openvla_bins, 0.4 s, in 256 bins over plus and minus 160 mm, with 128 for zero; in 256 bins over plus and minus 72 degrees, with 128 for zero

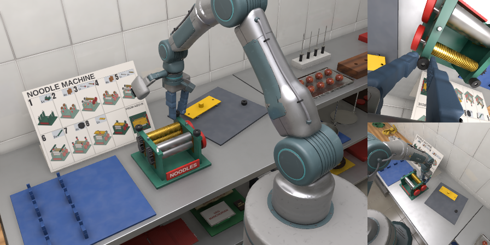R -36 -28 1417, -1 85 53, -77 33 -54, 23. Base. Camera 928, -5 -82 -57

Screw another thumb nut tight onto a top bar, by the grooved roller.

126 124 135 133 199 178 1 128 128 128
